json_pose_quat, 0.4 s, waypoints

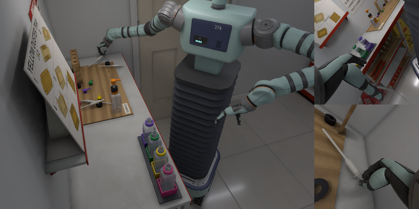R -78 -805 47, -4 -1 -100, 15 -99 0, 3, tips 13 29 104, 18 45 105, 3 43 106. L 336 209 183, 0 0 -100, -50 87 0, 81, tips 13 10 103, 18 -89 104, 3 -90 105. Base. Camera 1096 256 879, -68 -35 -65, -47 88 1
{"right": {"position": [-0.078, -0.805, 0.047], "rotation": [0.003, 0.997, 0.074, -0.021], "gripper": 0.003, "thumb": [0.013, 0.029, 0.104], "index": [0.018, 0.045, 0.105], "middle": [0.003, 0.043, 0.106]}, "left": {"position": [0.336, 0.209, 0.183], "rotation": [0.002, -0.258, 0.966, 0.002], "gripper": 0.081, "thumb": [0.013, 0.010, 0.103], "index": [0.018, -0.089, 0.104], "middle": [0.003, -0.090, 0.105]}, "base": [0.000, 0.000, 0.000]}

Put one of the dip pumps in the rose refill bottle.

{"right": {"position": [0.030, -0.762, 0.143], "rotation": [0.042, 0.951, 0.272, -0.139], "gripper": 0.000, "thumb": [0.014, 0.041, 0.100], "index": [0.017, 0.038, 0.102], "middle": [0.004, 0.038, 0.103]}, "left": {"rotation": [0.001, -0.258, 0.966, 0.001]}}
